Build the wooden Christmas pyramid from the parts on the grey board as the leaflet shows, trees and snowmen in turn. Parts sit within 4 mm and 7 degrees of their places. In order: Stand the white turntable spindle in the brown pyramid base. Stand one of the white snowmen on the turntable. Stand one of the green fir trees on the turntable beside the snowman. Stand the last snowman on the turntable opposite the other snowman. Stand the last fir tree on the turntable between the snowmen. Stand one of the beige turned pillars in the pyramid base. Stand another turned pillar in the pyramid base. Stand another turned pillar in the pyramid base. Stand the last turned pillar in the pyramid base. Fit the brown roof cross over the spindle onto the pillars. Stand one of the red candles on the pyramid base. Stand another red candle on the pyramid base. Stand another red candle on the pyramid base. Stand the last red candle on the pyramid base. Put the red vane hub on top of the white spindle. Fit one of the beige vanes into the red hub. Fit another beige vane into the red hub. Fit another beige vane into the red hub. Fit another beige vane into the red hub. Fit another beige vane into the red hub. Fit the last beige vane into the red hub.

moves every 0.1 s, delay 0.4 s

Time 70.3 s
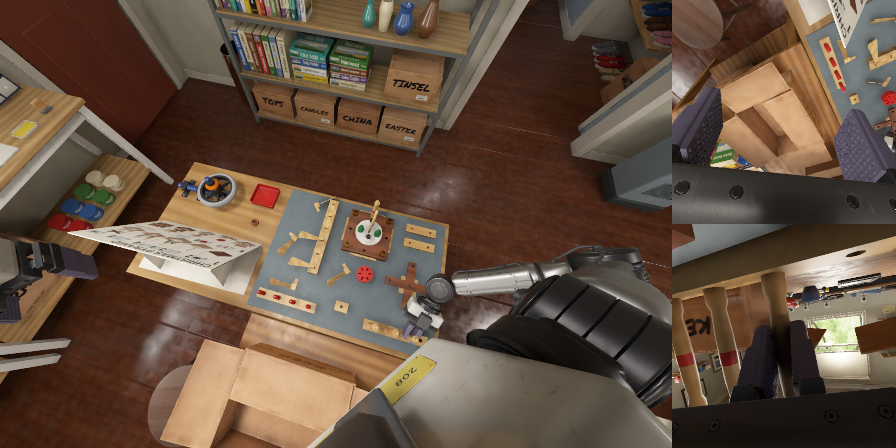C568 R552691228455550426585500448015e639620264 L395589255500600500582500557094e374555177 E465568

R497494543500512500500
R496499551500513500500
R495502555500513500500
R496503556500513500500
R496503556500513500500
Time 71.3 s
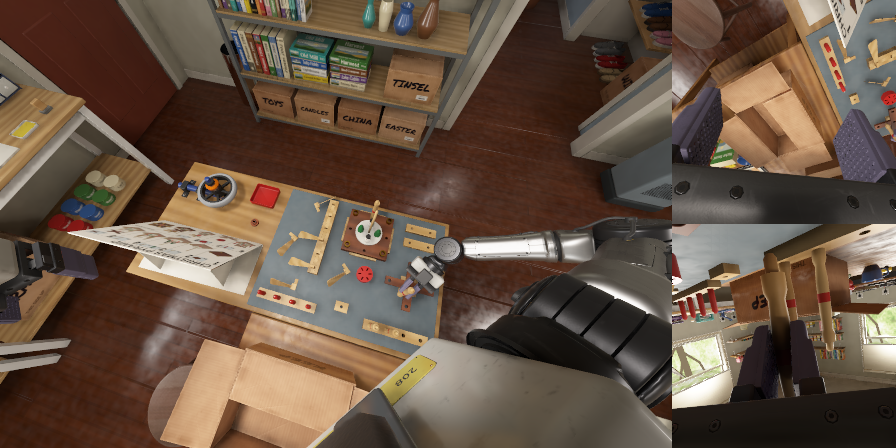C568 R550682263435550443566499424015e642607274 L395589255500600500582500557094e374555177 E465568

R495503554501516500500
R494503549501515500500
R494503541501513500500
R494502532500510500500
R497501520500506500500
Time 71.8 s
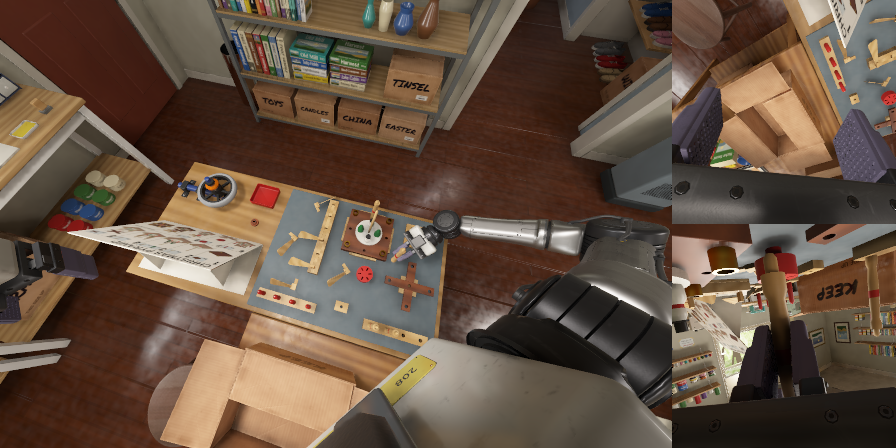C568 R548684292422550462544499410015e640611275 L395589255500600500582500557094e374555177 E465568

R498500510500503500500
hold
hold
R500500499
hold
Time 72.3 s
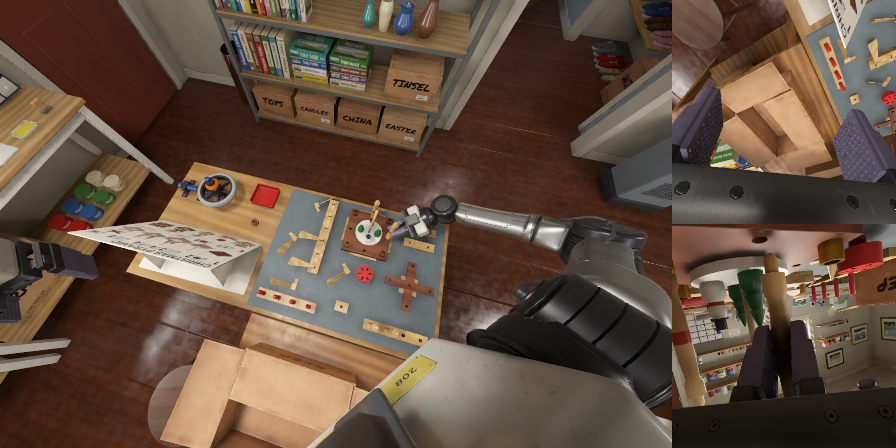C568 R546685311416550478525500403015e636616277 L395589255500600500582500557094e374555177 E465568

hold
R500500499
hold
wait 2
R501503500
R501506500
